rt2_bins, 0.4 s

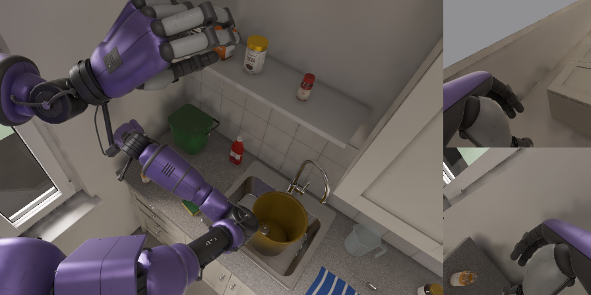R 769 -293 1181, 34 -28 -90, 71 70 5, 64, tips 26 37 217, 41 127 219, 11 127 219, -17 70 116, -37 68 104. L 422 -575 1959, 44 -89 -9, 39 29 -88, 66, tips 26 -36 218, 41 -128 220, 11 -128 219, -17 -70 115, -38 -68 104. Camera -101 -496 2292, 61 -14 -78, -11 -99 8

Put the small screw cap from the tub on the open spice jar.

0 128 128 128 128 128 128 141 128 113 130 125 144 131 126 110 113 128 128 128 128 128 128 128 128 128 128 128 128 155 128 128 128 128 128 128 128 128 128 128 128 128 128 128 128
